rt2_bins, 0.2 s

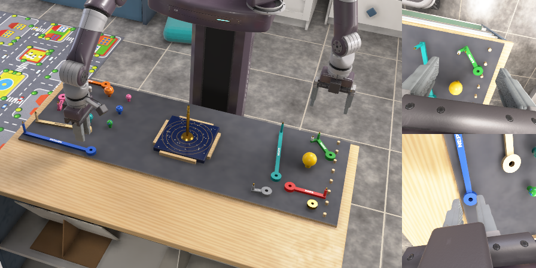R 605 -226 82, 0 0 -100, -100 0 0, 26. L 285 468 159, 0 0 -100, 0 100 0, 94. Base. Camera 1633 442 1156, -72 -20 -67, -31 95 5

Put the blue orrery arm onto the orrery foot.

0 127 121 116 128 128 127 184 128 128 128 128 128 128 0 128 128 128
